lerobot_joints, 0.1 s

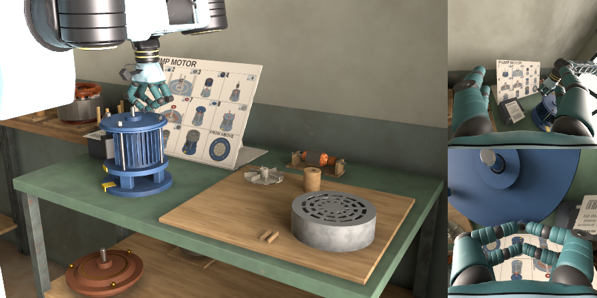R joints 90 6 -100 74 -88 81 160, 485 33 163, 0 0 -100, 3 100 0, 8, tips 19 -12 108, 19 12 108, -19 6 108, -19 -6 108. L joints -1 22 55 127 -81 85 -108, 412 367 404, 80 -60 -7, -55 -77 31, 112, tips 19 66 131, 19 -66 131, -19 -66 131, -19 66 131. Torso joints 770. Base. Camera -441 -784 472, 80 51 -32, 54 -84 -1
{"right_j1.pos": 89.6, "right_j2.pos": 5.7, "right_j3.pos": -99.6, "right_j4.pos": 73.9, "right_j5.pos": -87.6, "right_j6.pos": 80.7, "right_j7.pos": 159.7, "right_grip.pos": 7, "right_thumb_x.pos": 18.6, "right_thumb_y.pos": -11.8, "right_thumb_z.pos": 108.4, "right_index_x.pos": 18.6, "right_index_y.pos": 12.4, "right_index_z.pos": 107.8, "right_middle_x.pos": -18.6, "right_middle_y.pos": 5.8, "right_middle_z.pos": 107.6, "right_ring_x.pos": -18.6, "right_ring_y.pos": -6.0, "right_ring_z.pos": 107.6, "left_j1.pos": -1.0, "left_j2.pos": 22.1, "left_j3.pos": 55.3, "left_j4.pos": 127.2, "left_j5.pos": -81.3, "left_j6.pos": 84.9, "left_j7.pos": -107.6, "left_grip.pos": 100, "left_thumb_x.pos": 18.6, "left_thumb_y.pos": 66.1, "left_thumb_z.pos": 131.0, "left_index_x.pos": 18.6, "left_index_y.pos": -66.1, "left_index_z.pos": 131.0, "left_middle_x.pos": -18.6, "left_middle_y.pos": -66.1, "left_middle_z.pos": 131.0, "left_ring_x.pos": -18.6, "left_ring_y.pos": 66.2, "left_ring_z.pos": 131.0, "t1.pos": 770.3, "forward.pos": 0.0, "left.pos": 0.0, "turn_left.pos": 0.0}

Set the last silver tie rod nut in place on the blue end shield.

{"right_j1.pos": 89.7, "right_j2.pos": 5.9, "right_j3.pos": -99.6, "right_j4.pos": 74.2, "right_j5.pos": -87.8, "right_j6.pos": 80.6, "right_j7.pos": 161.4, "right_grip.pos": 0, "right_thumb_x.pos": 18.6, "right_thumb_y.pos": -8.1, "right_thumb_z.pos": 106.3, "right_index_x.pos": 18.6, "right_index_y.pos": 7.0, "right_index_z.pos": 104.7, "right_middle_x.pos": -18.6, "right_middle_y.pos": 1.8, "right_middle_z.pos": 105.0, "right_ring_x.pos": -18.6, "right_ring_y.pos": -1.9, "right_ring_z.pos": 105.0, "left_j1.pos": -1.0, "left_j2.pos": 22.1, "left_j3.pos": 55.3, "left_j4.pos": 127.2, "left_j5.pos": -81.3, "left_j6.pos": 84.9, "left_j7.pos": -107.6, "left_grip.pos": 100, "left_thumb_x.pos": 18.6, "left_thumb_y.pos": 66.1, "left_thumb_z.pos": 131.0, "left_index_x.pos": 18.6, "left_index_y.pos": -66.2, "left_index_z.pos": 131.0, "left_middle_x.pos": -18.6, "left_middle_y.pos": -66.2, "left_middle_z.pos": 131.0, "left_ring_x.pos": -18.6, "left_ring_y.pos": 66.2, "left_ring_z.pos": 131.0, "t1.pos": 770.3, "forward.pos": -0.1, "left.pos": 0.1, "turn_left.pos": 0.0}
